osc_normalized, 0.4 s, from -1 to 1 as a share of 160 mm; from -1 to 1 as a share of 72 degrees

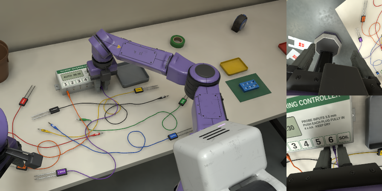R 493 -561 24, 0 0 -100, -71 -71 0, 20. L 487 -42 248, 0 0 -100, 0 -100 0, 94. Camera 152 204 1007, 15 -62 -77, -92 -36 12

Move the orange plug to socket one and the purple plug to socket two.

[0.000, -0.002, -0.002, 0.000, 0.000, 0.000, 1.00, 0.000, 0.000, 0.000, 0.000, 0.000, 0.000, -1.00]
